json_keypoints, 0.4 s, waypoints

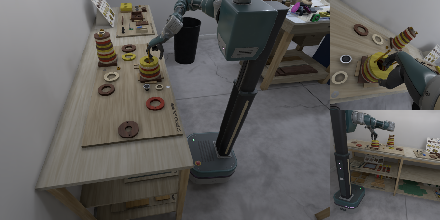R 420 -192 1027, 2 -2 -100, 95 -31 3, 43, tips 15 17 125, 23 76 125, 6 76 125, -10 41 64, -21 39 59. Base. Camera 416 816 1584, -3 -70 -71, -100 6 -1
{"arm": {"points": [417.9, -189.1, 1146.6, 390.4, -181.6, 1025.8, 450.6, -201.6, 1027.5], "thumb": [15.0, 17.5, 124.6], "index": [23.1, 76.0, 125.4], "middle": [6.2, 75.8, 125.3], "ring": [-9.9, 40.7, 63.9], "little": [-21.3, 39.3, 58.5]}, "base": [0.0, 0.0, 0.000]}

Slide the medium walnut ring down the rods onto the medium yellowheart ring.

{"arm": {"points": [421.5, -197.8, 1239.1, 394.3, -190.5, 1118.4, 453.6, -210.1, 1120.0], "thumb": [15.0, 18.5, 124.7], "index": [23.8, 75.0, 125.4], "middle": [5.9, 75.7, 125.3], "ring": [-9.9, 40.7, 65.9], "little": [-20.9, 39.5, 58.6]}, "base": [0.0, -0.2, 0.000]}
